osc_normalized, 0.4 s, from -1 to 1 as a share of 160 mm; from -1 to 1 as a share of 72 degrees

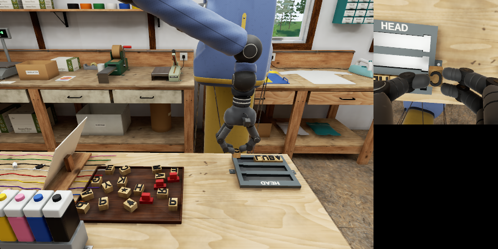R 620 88 91, 8 0 -100, 27 -96 2, 18, tips 0 -21 159, 15 20 160, -15 20 161. Base. Camera 1360 93 554, -87 -23 -44, -25 97 0

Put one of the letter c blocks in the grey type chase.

[-0.304, 0.297, -0.141, 0.011, -0.019, -0.021, 0.95, 0.000, 0.000, 0.000, 0.000, 0.000, 0.000, 0.000, 0.000, 0.000, 0.000, 0.000, 0.000]
